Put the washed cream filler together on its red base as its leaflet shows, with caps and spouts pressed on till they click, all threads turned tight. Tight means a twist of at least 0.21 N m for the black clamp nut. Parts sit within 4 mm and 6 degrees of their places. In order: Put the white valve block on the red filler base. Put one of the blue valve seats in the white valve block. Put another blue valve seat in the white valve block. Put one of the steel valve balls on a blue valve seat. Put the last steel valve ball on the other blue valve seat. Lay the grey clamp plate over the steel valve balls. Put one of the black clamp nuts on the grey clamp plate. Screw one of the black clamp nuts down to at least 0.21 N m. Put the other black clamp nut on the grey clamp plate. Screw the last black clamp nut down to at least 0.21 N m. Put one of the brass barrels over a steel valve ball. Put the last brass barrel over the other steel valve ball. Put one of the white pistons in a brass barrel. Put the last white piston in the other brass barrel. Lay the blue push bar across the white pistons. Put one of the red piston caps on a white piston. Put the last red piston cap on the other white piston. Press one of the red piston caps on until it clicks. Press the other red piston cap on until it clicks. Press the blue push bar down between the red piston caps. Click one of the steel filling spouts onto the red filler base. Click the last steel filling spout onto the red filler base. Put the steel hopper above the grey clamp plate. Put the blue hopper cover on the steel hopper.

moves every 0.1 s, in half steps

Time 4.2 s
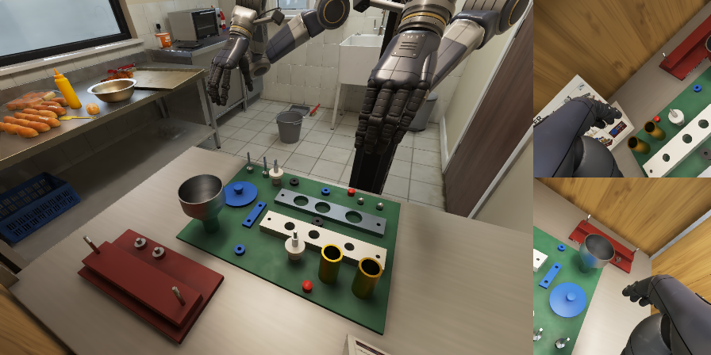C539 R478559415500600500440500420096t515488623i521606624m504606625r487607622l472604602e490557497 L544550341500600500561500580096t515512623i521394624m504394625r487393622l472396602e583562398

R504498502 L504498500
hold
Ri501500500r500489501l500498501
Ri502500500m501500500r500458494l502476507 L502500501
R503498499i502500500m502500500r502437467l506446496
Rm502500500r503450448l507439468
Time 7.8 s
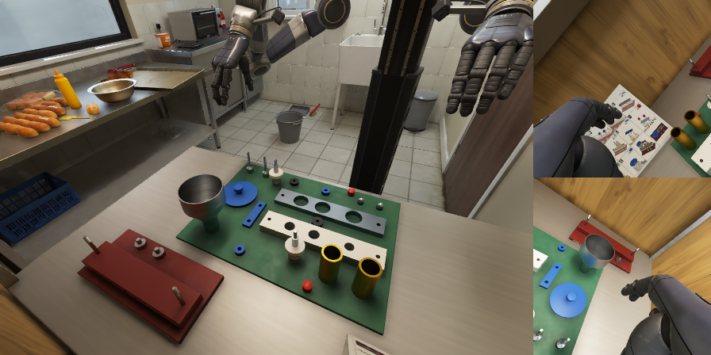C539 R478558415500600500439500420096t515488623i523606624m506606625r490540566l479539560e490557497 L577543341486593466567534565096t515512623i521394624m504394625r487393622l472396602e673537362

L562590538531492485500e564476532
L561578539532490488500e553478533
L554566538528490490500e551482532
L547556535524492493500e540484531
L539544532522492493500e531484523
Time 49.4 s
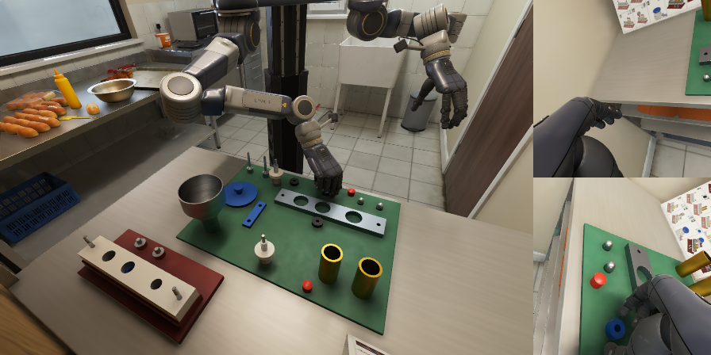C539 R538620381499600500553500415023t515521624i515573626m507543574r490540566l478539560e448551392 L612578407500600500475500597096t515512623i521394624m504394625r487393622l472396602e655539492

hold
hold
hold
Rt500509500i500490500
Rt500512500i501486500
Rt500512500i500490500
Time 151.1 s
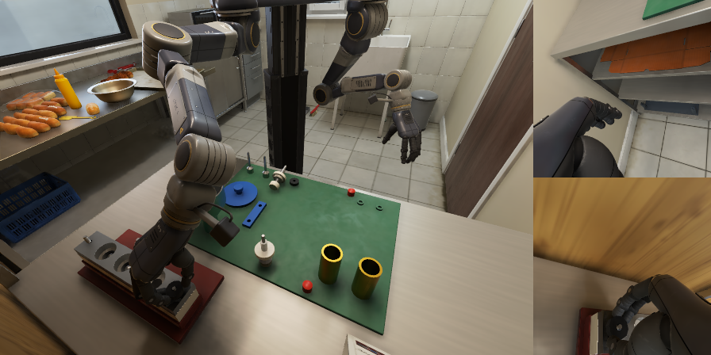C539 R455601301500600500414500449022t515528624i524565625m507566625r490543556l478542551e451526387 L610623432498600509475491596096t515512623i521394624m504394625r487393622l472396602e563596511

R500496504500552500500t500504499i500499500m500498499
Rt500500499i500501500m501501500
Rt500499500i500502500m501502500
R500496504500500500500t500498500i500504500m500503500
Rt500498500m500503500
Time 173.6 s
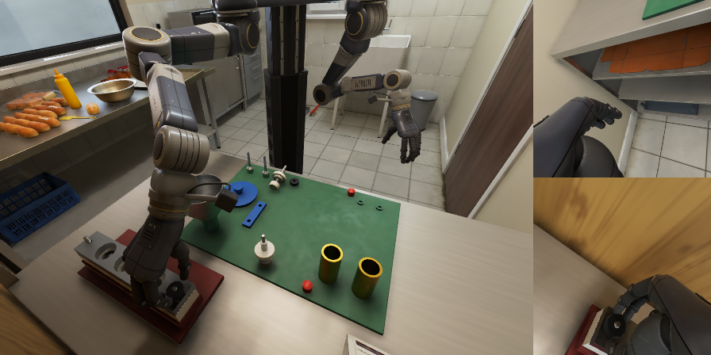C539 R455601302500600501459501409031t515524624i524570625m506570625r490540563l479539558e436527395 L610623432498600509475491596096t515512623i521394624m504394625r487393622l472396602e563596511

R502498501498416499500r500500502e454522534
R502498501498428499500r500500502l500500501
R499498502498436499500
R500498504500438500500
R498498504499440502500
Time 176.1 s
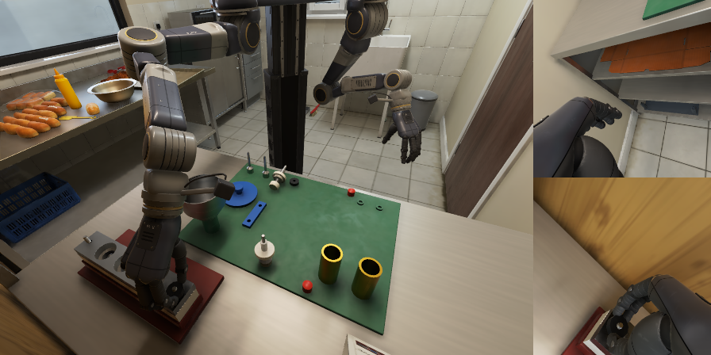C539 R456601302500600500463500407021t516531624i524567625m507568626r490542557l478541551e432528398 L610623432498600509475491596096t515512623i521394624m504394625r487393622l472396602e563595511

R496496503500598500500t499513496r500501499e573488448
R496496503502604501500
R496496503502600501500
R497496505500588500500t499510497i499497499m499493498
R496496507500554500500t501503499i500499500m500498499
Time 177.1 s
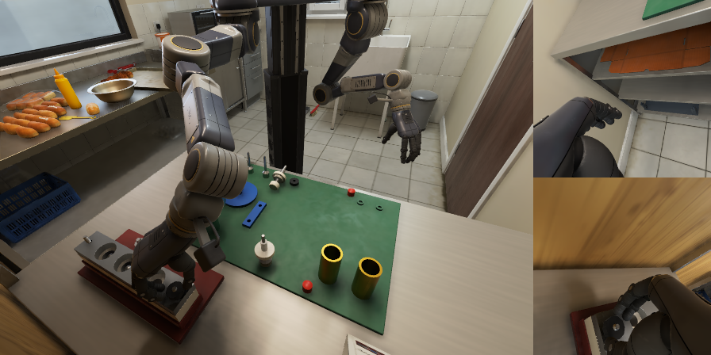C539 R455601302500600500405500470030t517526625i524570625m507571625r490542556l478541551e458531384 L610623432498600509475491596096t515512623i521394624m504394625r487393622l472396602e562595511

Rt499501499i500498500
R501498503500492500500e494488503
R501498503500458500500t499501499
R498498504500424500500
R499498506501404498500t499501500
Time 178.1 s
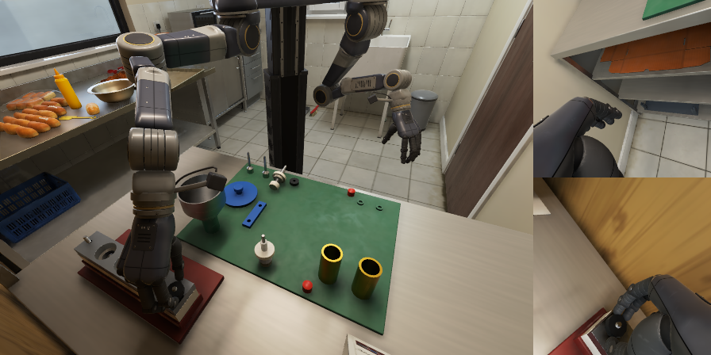C539 R455601302500600500496500400029t516526624i524570625m507571625r490542556l478541551e430530400 L610623432498600509475491596096t515512623i521394624m504394625r487393622l472396602e563597510

R501496503498438499500
R500496504500440500500
R500500504500438500500i500497500
R501500503499436502500t499499501i499501501m499498500r500498505l500498504
R501500503499436502500t499502501i500502501m499495500r500498510l501498509
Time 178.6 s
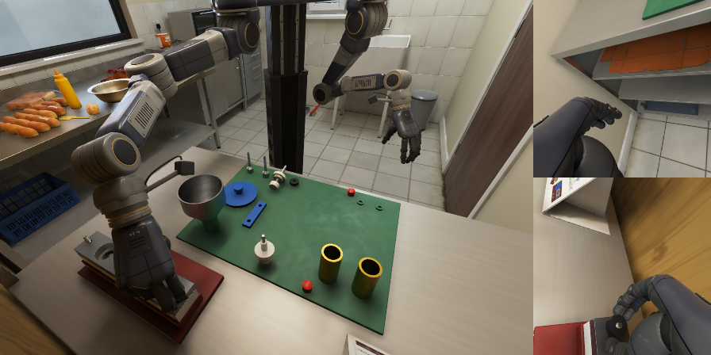C539 R455601302500600500551500414029t516526624i524570625m506570625r490541559l478540553e431541400 L610623432498600509475491596096t515512623i521394624m504394625r487393622l472396602e562595511

R501498503499436502500i500503500l501498508
R503498504500450500500t500505500m501500500
R503498504500474500500t500502499i500498499m500499499l500500501
Rt500506498i499494499m500496498r500500499l500500499
Rt501511497i499492499m500492498r500500497l501500497
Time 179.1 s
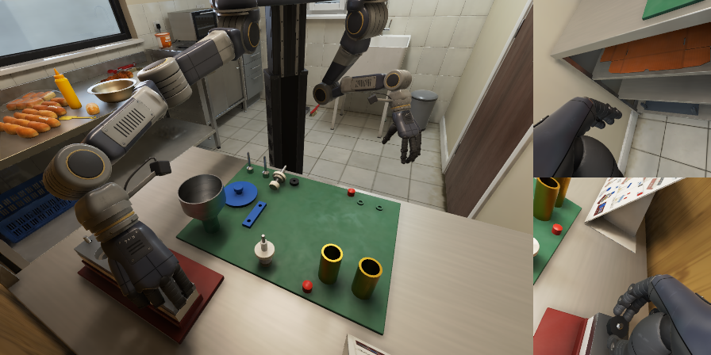C539 R455601302501600500574500433025t515529624i524569625m506569625r490540566l479539560e441542393 L610623432498600509475491596096t515512623i521394624m504394625r487393622l472396602e562595511

Rt501507498i499496500m500495499
Rt501513496i499493499m500491497r500500497l501500497
Rt502522492i499489497m500487495r500500497l500500497
R500496504499514502500t503528488i498485495m500484493
R500496504499538502500t504531486i498484495m500483493r500500497l500500498e449496532
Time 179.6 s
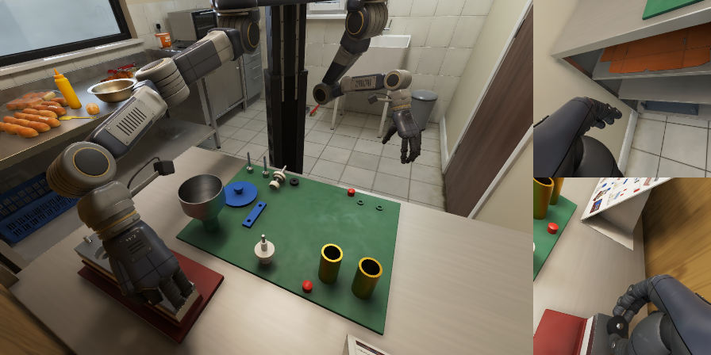C539 R455601302500600500568500427020t515532623i524567625m506567625r490540561l479539555e439543394 L610623432498600509475491596096t515512623i521394624m504394625r487393622l472396602e562595511

R500496504500554500500t503524491i498488497m500486495l500501498
R500494504498558499500t503522492i498489497m500487495r500501497l501501498
R501496503498556499500t504525490i498487496m499485494l500501498
R501496503500554500500t505529487i497485495m499483492r500501498
R501494503500554500500t505528488m499484493l500501499
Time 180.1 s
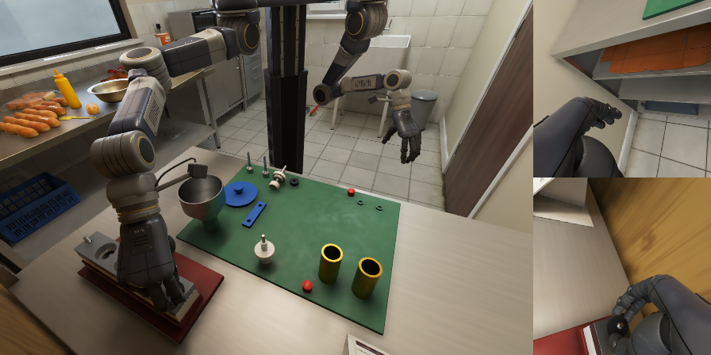C539 R455602302500600500524500403020t514532623i524567625m506568625r490541557l479540552e428538402 L610623432498600509475491596096t515512623i521394624m504394625r487393622l472396602e563596511

R499496502500554500500t505528488m500483493r499501499l500501499e503452495
R498494504500554500500t506530487i497484495 Le501502498
R498494504500556500500r500501499l500501499
R496494503499546502500t508530487r500502499e522468480
R496494503499524502500
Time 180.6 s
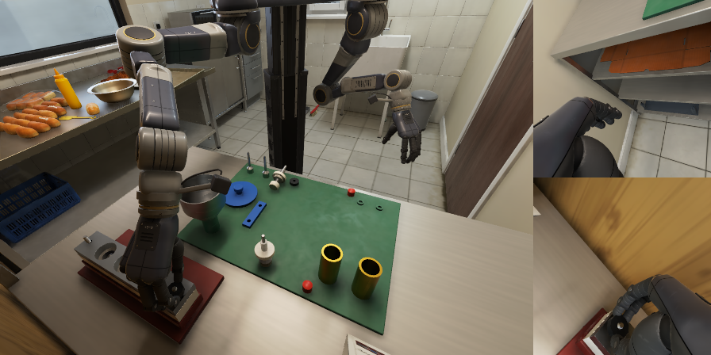C539 R456602302500600499482499402020t511532623i524567625m506568625r490542556l478542551e431527399 L610623432498600509475491596096t515512623i521394624m504394625r487393622l472396602e563596511

hold
hold
Rt508523491i498488496m499486494
R496494503502502501500t503508498i499496499m500495499
Rt500499500i500501500m500501500
Rt500498500i500502500m500502500
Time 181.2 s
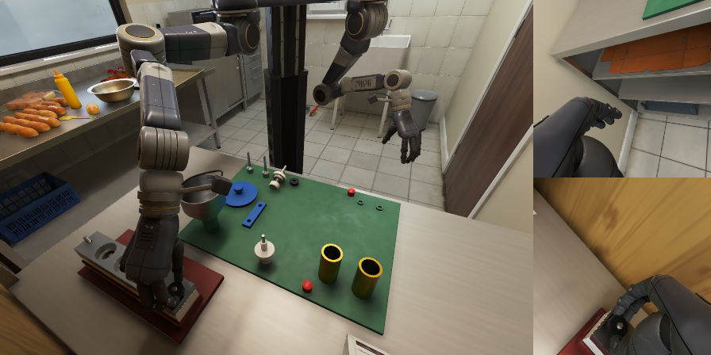C539 R455601302500600500479500402022t512531623i524568625m507569626r490543556l478542551e432526398 L610623432498600509475491596096t515512623i521394624m504394625r487393622l472396602e562596511

Rt500497500i500503500m500503500
Rt500497500m500503500
Ri500502500m500501500
hold
R501498503500496500500t501496500i500499500m500499500r500498503l500499503
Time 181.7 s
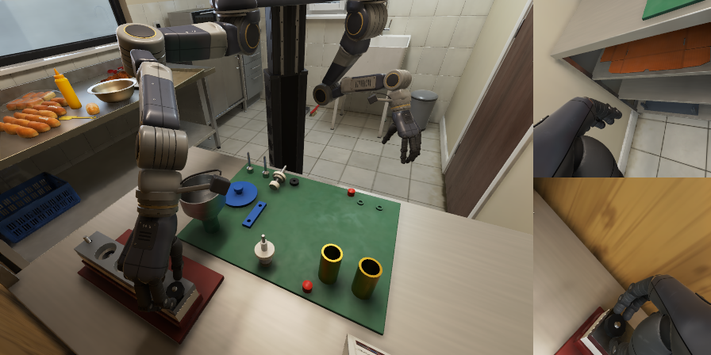C539 R455601302500600500478500402029t511528623i524572625m507571626r490543556l478542551e432526398 L610623432498600509475491596096t515512623i521394624m504394625r487393622l472396602e563596510

R501498503500476500500t502496501r500499503
R501498503500456500500t503497501r500498506l501498506
R499500502500448500500l500499503
R501498503500446500500r500500504
R500498504500446500500r500500502l500500502
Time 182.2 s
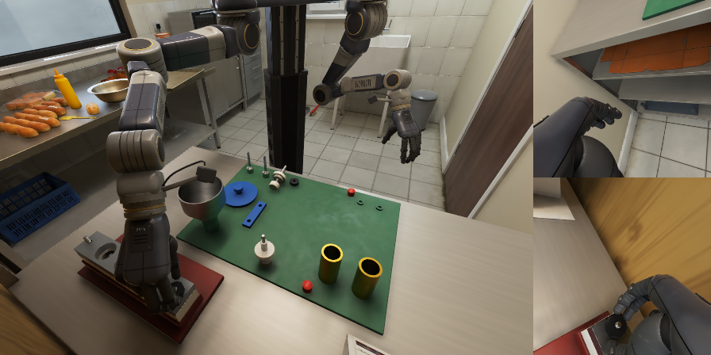C539 R455601302500600500515500401032t514524624i524571625m506571626r490541562l478540556e428534401 L610623432498600509475491596096t515512623i521394624m504394625r487393622l472396602e563596510

R501498503497446501500r500500502
R501498503499446502500e519526485
R503498504499444502500t501504500i499497501m500495500r500499502l501499502
R502498501499442502500t501505500i500491501m500494500r500499502
R501500503500444500500t500505500i500495500m500497500
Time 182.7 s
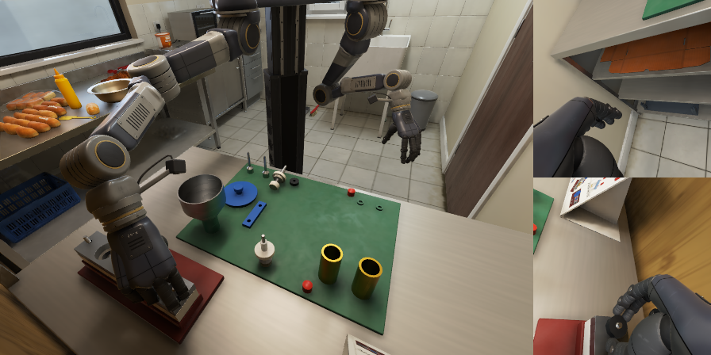C539 R455601302500600500562500422027t515527624i524569626m506568626r490540565l479539559e434542397 L610623432498600509475491596096t515512623i521394624m504394625r487393622l472396602e563596510

R502500505500464500500t500504500i500500499m500501499
R501498507499492502500t500501500
R499496506501524503500t501512496i499489497m500491497r500500499l500501499
R500498504500546500500t503524491i498481495m499483494r500500497l500501498e453494532
R500498504500556500500t504533485i497477493m499479492l501500497
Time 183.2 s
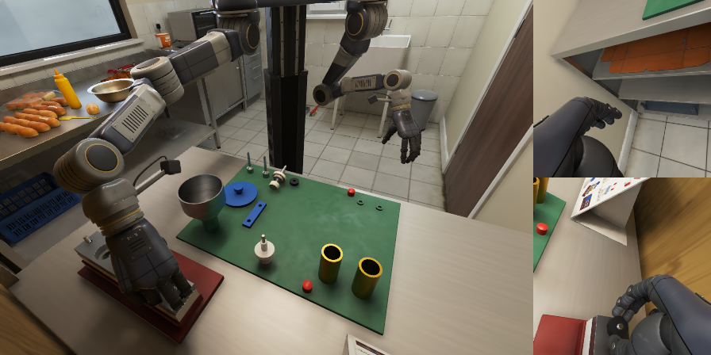C539 R455601302500600500565500424022t514530624i525566625m506568625r490540565l479539559e434542398 L610623432498600509475491596096t515512623i521394624m504394625r487393622l472396602e563596511

R498496504499558502500t506534485r500500497l501500497
R496496503499556502500t509533485i496482494r500500497
R496496503498556499500t513533486m499480492r500500497l500500498
R495496502500554500500r500500497l500500498e498452499
R495498502499554502500t516531486r500500497l500501498 Le501500498
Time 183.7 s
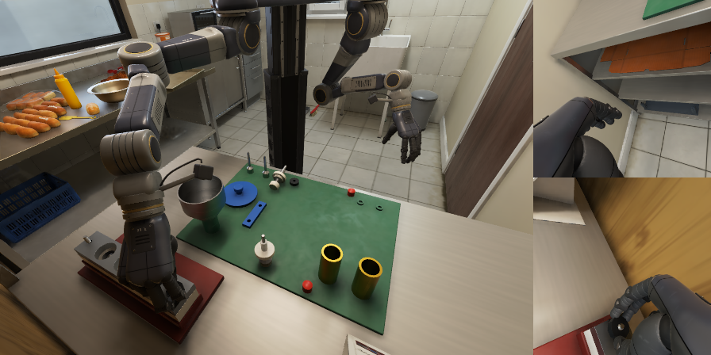C539 R456601302501600500515500401018t507532623i526563625m507568626r490540560l479539554e428533401 L610623432498600509475491596096t515512623i521394624m504394625r487393622l472396602e562595511

R495498502499558502500t517529487r500501497l500501498
R492498502499556502500t518527489i496486495m498481492l500501498e522462480
R487498502499536502500t512524491i496488496 Le503502499
R487500502499516502500t510521492m498479491r500501499l500501499
Rt501518493m499485494l500501499
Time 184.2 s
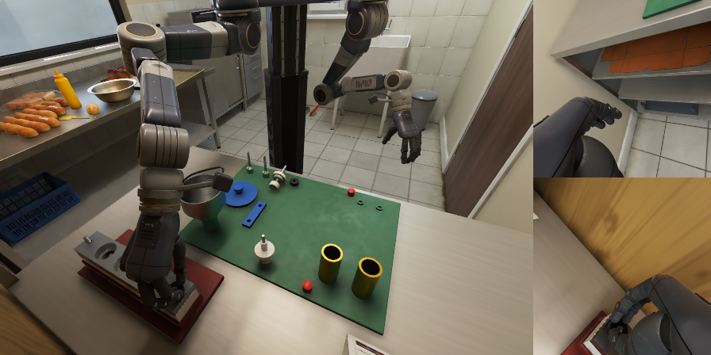C539 R456600302501600499480499402010t517537622i524558624m507566625r490541557l478541552e432526398 L610624432498600509475491596096t515512623i521394624m504394625r487393622l472396602e563596511

Rt500517493i498492497m499487495r499501499
Rt500516494i498493497m499488496
Rt500509496i499497498m499491497r500500501l500499501
Rt499497500i500506500m500499499r500499504l500499503
Rt498488502i501512501m500504500r500499508l501497506
Rt498486503i500512502l501498507
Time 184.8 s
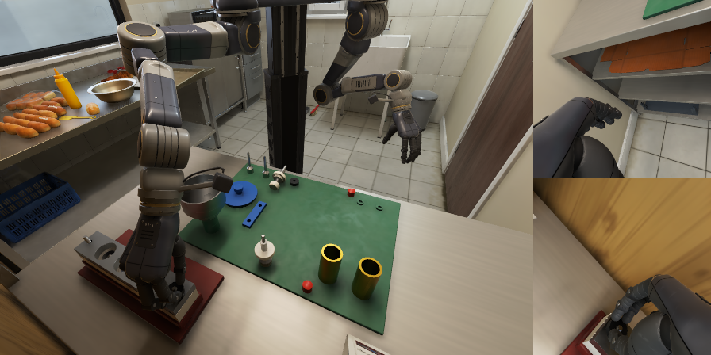C539 R456600302501600499479499402014t517535622i524563624m506567624r490540561l478540554e432526398 L610623432498600509475491596096t515512623i521394624m504394625r487393622l472396602e563596511

Rt497484502i500510501m500505501
Rt499492501i499506501m500502501r500500502l500500502
R501498503t500499500i499502500r500500502l500500501
R503496504500496500500i500499500
R501496503500476500500t500502500i500497500m500499500
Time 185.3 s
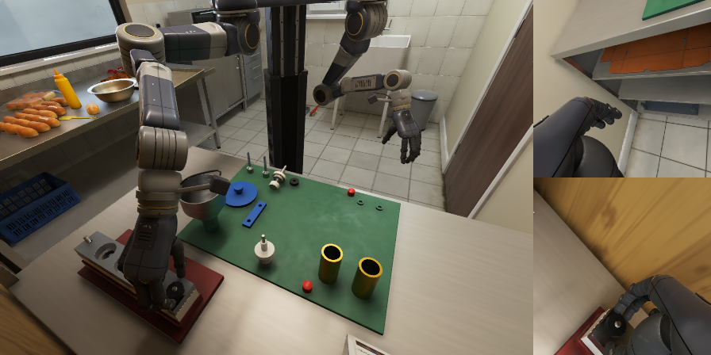C539 R455601302500600500479500402035t515522625i523573626m506571626r490540566l478539559e431526398 L610623432498600509475491596096t515512623i521394624m504394625r487393622l472396602e563596511

R501498503500454500500e484522509
R499498502500446500500
R501498503499448502500
R500498504499448502500
R501498503500446500500
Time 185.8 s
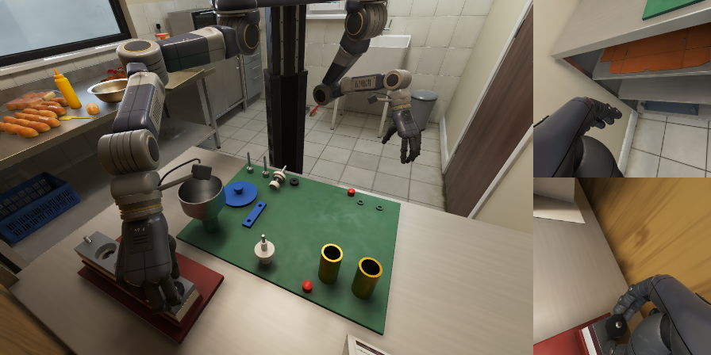C539 R455601302500600500525500403033t515523625i523571626m506570626r490540566l478539560e428535402 L610623432498600509475491596096t515512623i521394624m504394625r487393622l472396602e563596511

R501498503500444500500
R501498503499444502500t500505500i500494500m500495500
R499498502499442502500m500499500
R503500504499444502500t500505500i500498500
R503500506500464500500t500505500i500499499
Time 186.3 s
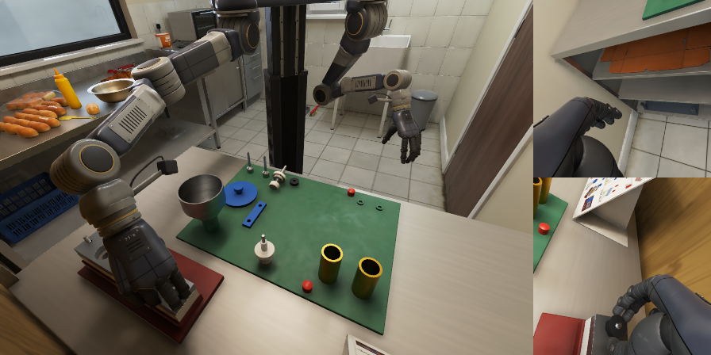C539 R455601302500600500570500428026t515528625i524568626m506570626r490540566l478539560e438542395 L610623432498600509475491596096t515512623i521394624m504394625r487393622l472396602e563596511

R500496504499492502500t500501499i500496499m500498499
R498496504499524502500t501510497i499491498m500493498r500500499l500501499e469492520
R500498504500548500500t502523492i498485496m500487495r500500497l501501498
R498496504500556500500t504531487i498482494m499483493l501501497
R498496504499558502500t506532486i497482494m499481492r500500497
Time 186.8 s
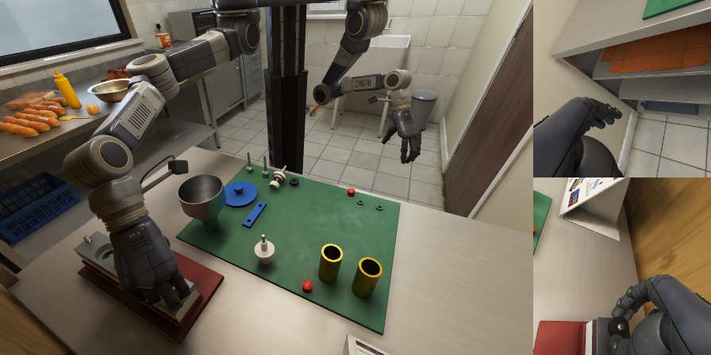C539 R455601302500600500552500415020t512532623i524564625m507569625r490540564l479540558e432540399 L610623432498600509475491596096t515512623i521394624m504394625r487393622l472396602e563596511

R496496503499556502500t508532486m499480492r500500497l501500498
R497496501498556499500t511531486r500500497l500500498e488456505
R493496501498556499500r500500497l500500498
R493496501499556502500t517531486i497486495r500500497l500500498
R491496500499558502500
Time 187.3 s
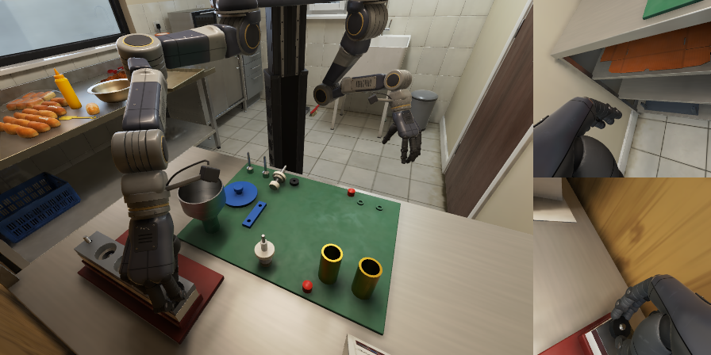C539 R456601302501600500505500400017t505533622i525562625m508570626r490540560l479540554e429530400 L610623432498600509475491596096t515512623i521394624m504394625r487393622l472396602e563596511

R490496501499556502500t519530487m498479491r500501497l500501498
R490496501499538502500t520528488i496487495l500501498e520474484
Rt521526489i495488495m497480491
Rt522525489r500501499l500501499
Rt523525490m498481492l500501499
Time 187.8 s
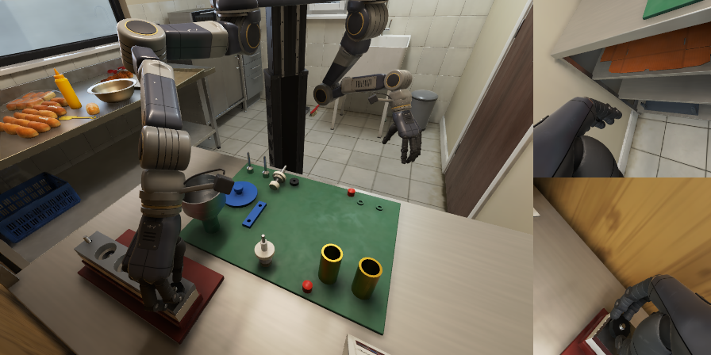C539 R457601302501600500480500402017t506534622i525562625m506570626r490541557l478541552e432525398 L610623432498600509475491596096t515512623i521394624m504394625r487393622l472396602e563596511

Rt515519494i497491497m500486495
Rt505507499i499496499m501495499
Rt499500500i501500500m500501500r500499500l500499501
Rt499498500i500502500m500502500
Rt500497500i499503500m500503500
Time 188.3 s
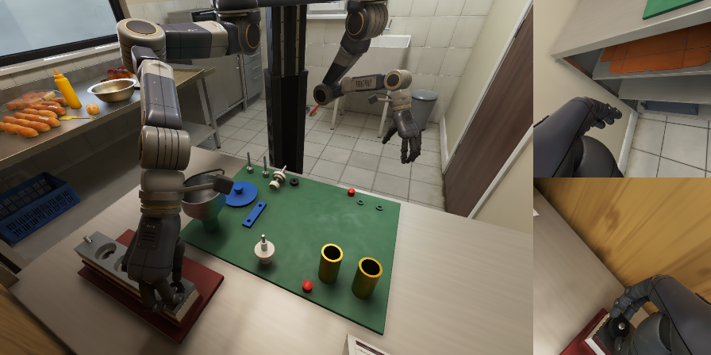C539 R456601302501600500480500402021t505532623i527563625m506572626r490541557l478541552e432524398 L610623432498600509475491596096t515512623i521394624m504394625r487393622l472396602e563596511

Rt500496500i499504500m500504500
Rt505493501i498505500r500499502l500500502
Rt507494501i498504499m500499499r500499506l501499503
Rt507496501i497503499m500496499r500499505
Rt505498501i498501500l501498503
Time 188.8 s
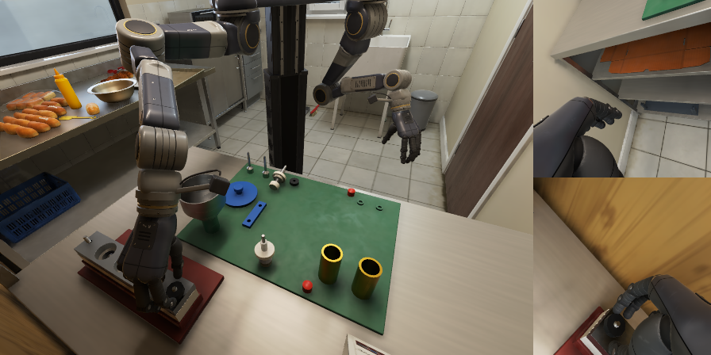C539 R454601302500600500478500402033t511525624i525571625m506574625r490540561l478540554e432524398 L610623432498600509475491596096t515512623i521394624m504394625r487393622l472396602e563596511

R503498504500496500500i499499500m500497500r500500502l501498503
R501498503500476500500r500500502
R501498503500454500500t501500500i500499500r500500502l500500502
R499498502500446500500r500500502
R501498503500448500500
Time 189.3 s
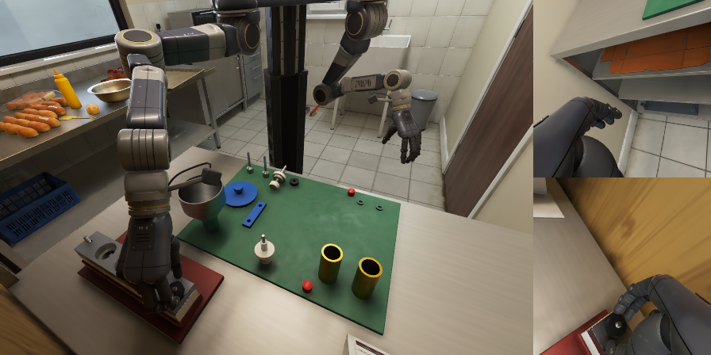C539 R455601302500600500506500400032t515523624i524571625m506570625r490539564l479538558e429530401 L610623432498600509475491596096t515512623i521394624m504394625r487393622l472396602e563596511

R501498503500448500500r500501501l500501501
R501498503499446502500r500501501e507540499
R503498504499444502500i500499500
R503498504500444500500t500504500i500501500l500500501
R501498503500442500500t500505500i500501500
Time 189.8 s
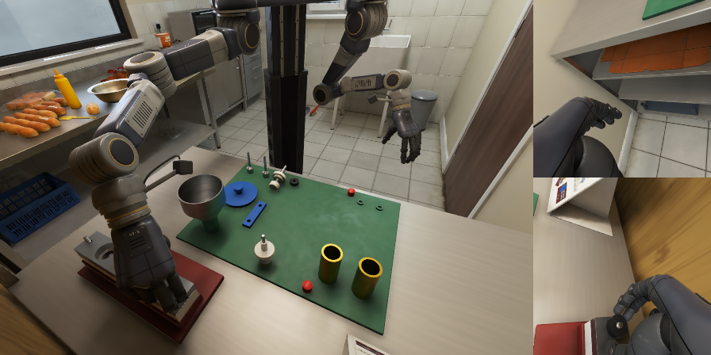C539 R455601302500600500553500415032t515524624i524571625m506571625r490540566l479539559e432541399 L610623432498600509475491596096t515512623i521394624m504394625r487393622l472396602e563596511

R501498503499444502500
R503498504499464502500t500504500
R501498503499492502500t500504500
R498496504499524502500t500505499i500498500m500497499e468494521
R498498504500548500500t502518494i499491498m500491497r500500498l501500498
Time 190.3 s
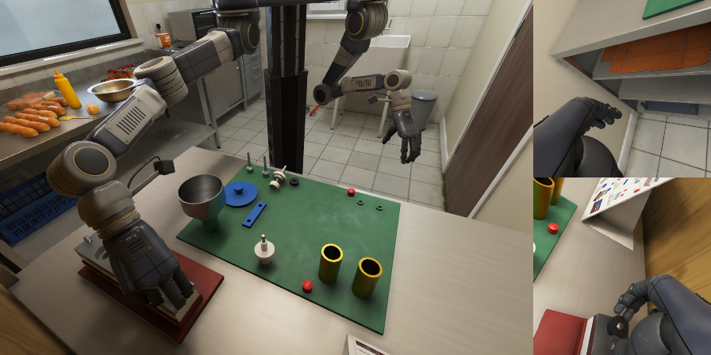C539 R455601302500600500571500430027t515529625i524572625m506570625r490540566l478539560e437541396 L610623432498600509475491596096t515512623i521394624m504394625r487393622l472396602e563596511

R500498504498556499500t503530487i498484496m499485494r500500497
R503496504498556499500t504531486i498484496m499482493l501500497
R502496501500556500500t505527488i498486496r500500497l501500497e481462510
R498496499500554500500t508530486i498486496m499480492r499500497
R496496500499554502500t511531486l500500498
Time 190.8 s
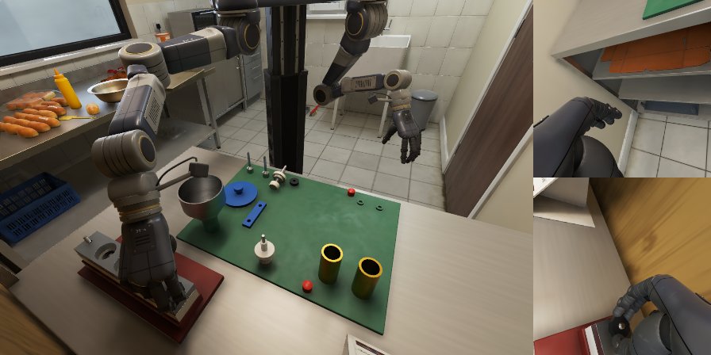C539 R456601303500600500524500403019t509533623i523565624m506570625r490540562l480539556e428534401 L610623432498600509475491596096t515512623i521394624m504394625r487393622l472396602e563596511

R493496501499556502500i498489496r500500497l500500498e511450488
R491496500500558500500t515531486m499479492l500500498
R491496500500556500500e527458478
R490496501499538502500t517530486m500478491r500501498l500501498e520474484
Rt509526488i498489497m500481493e508494493
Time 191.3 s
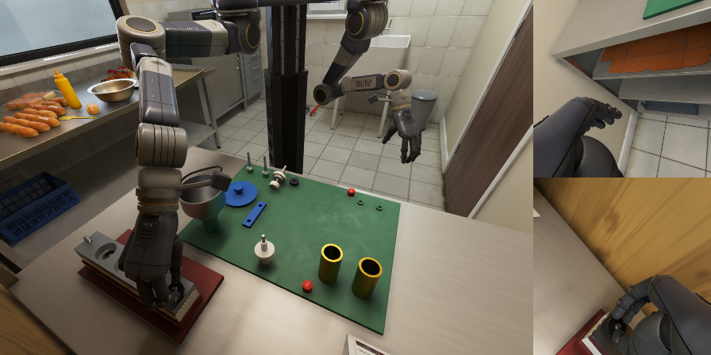C539 R456600302500600499482499402012t512538622i524563623m506567625r491540559l479539553e432523398 L610623432498600509475491596096t515512623i521394624m504394625r487393622l472396602e563595511

Rt506528486r499501498
hold
Rt506528486r500501499l500501499
R498508504t505519492i498493498m499488495r500500501l500500501
Rt503500499i499501500m499497498r500500504l500500504
Rt502487502i500507501m499504500r500499508l500499504
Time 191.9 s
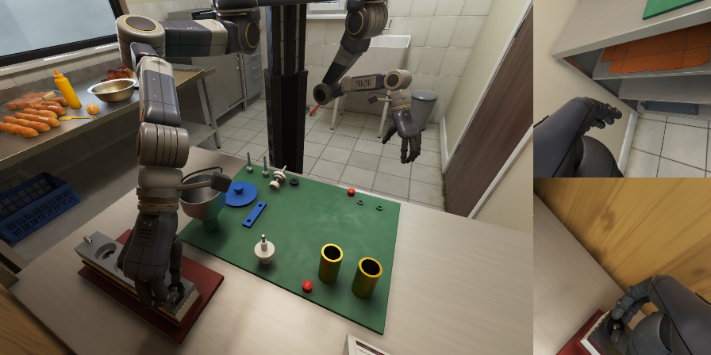C539 R455600302500600498479498402012t513537622i524563624m507566625r490541558l478540553e432523398 L610623432498600509475491596096t515512623i521394624m504394625r487393622l472396602e563595511

Rt502485502i500508501m500505500r500499507
Rt502483502i500509502m500506501l501498503
Rt501482503i500504501m500502501r500500502l501499503
Rt500493501i499500500
R501496503500496500500t500501500i500499500
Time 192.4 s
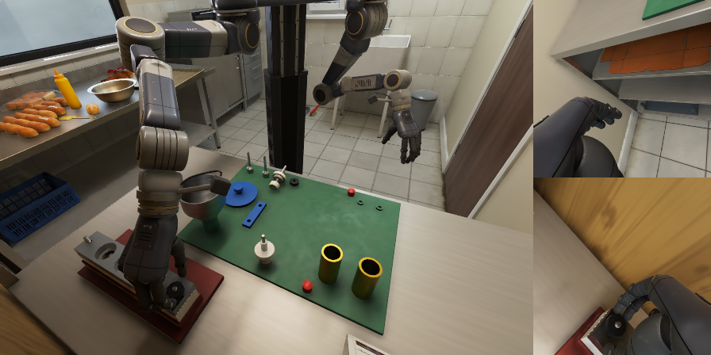C539 R455601302500600500478500402038t516519625i524572625m506571625r490540566l479539558e433523398 L610623432498600509475491596096t515512623i521394624m504394625r487393622l472396602e563595511

R501496503500476500500t499504500i500499500l500500501
R501498503500454500500
R498498504500446500500t500502500
R499498502500448500500e489540512
R501498503500448500500
